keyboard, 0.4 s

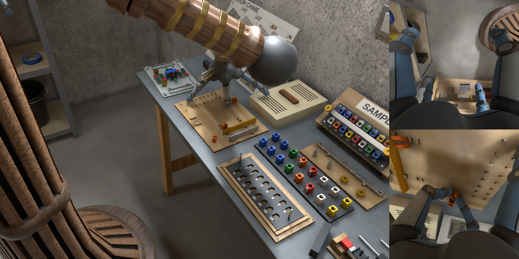R 125 751 1023, 14 99 -1, 6 0 100, 18, tips 0 -19 179, 146 0 157, 0 19 179, -146 0 157. L -838 511 1305, 0 100 0, 98 0 -21, 195, tips 0 110 179, 110 0 179, 0 -110 179, -110 0 179. Base. Camera 788, 0 66 75, 100 0 0

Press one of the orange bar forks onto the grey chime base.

R> x18 thumb 0 5 0 middle 0 -5 -1
